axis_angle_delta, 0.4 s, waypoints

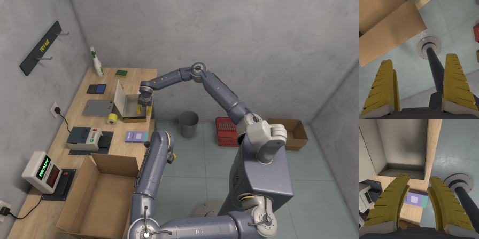R 704 -472 105, 19 2 -98, -97 -12 -19, 46. L 446 27 294, 0 0 -100, -35 -94 0, 110. Camera 314 489 1254, 8 -63 -77, -99 -15 1

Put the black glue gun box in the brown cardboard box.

right position: 0.7 -4.9 -0.6; rotation: -0.01 0.01 1.00 3.7; gripper: 4.5
left position: 0.0 0.0 0.0
